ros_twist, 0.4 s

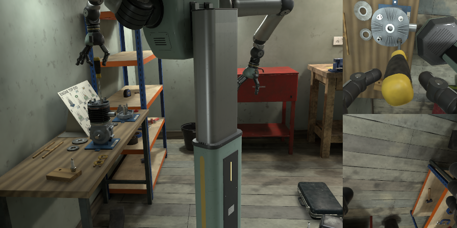R 94 -635 202, 26 5 -96, 62 76 21, 117, tips 0 -68 145, 23 67 147, 0 67 147, -23 67 147. L 512 90 438, 0 0 -100, -84 -54 0, 45, tips 0 33 145, 23 -90 139, 0 -30 146, -23 -92 138. Base. Camera -784 1033 596, 64 -72 -27, -76 -65 -5

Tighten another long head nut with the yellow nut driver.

right_twist: {linear: {x: 0.000, y: 0.000, z: 0.000}, angular: {x: 0.00, y: 0.00, z: 0.00}}
right_gripper: {position: 0.118}
right_thumb: {thumb_x: 0.000, thumb_y: 0.000, thumb_z: 0.000}
right_index: {index_x: 0.000, index_y: 0.000, index_z: 0.000}
right_middle: {middle_x: 0.000, middle_y: 0.000, middle_z: 0.000}
right_ring: {ring_x: 0.000, ring_y: 0.000, ring_z: 0.000}
left_twist: {linear: {x: 0.000, y: 0.002, z: 0.002}, angular: {x: 0.01, y: 0.00, z: 2.12}}
left_gripper: {position: 0.046}
left_thumb: {thumb_x: 0.000, thumb_y: 0.000, thumb_z: 0.000}
left_index: {index_x: 0.000, index_y: -0.020, index_z: -0.016}
left_middle: {middle_x: 0.000, middle_y: 0.000, middle_z: 0.000}
left_ring: {ring_x: 0.000, ring_y: -0.014, ring_z: -0.009}
cmd_vel: {linear: {x: 0.000, y: 0.000}, angular: {z: 0.000}}
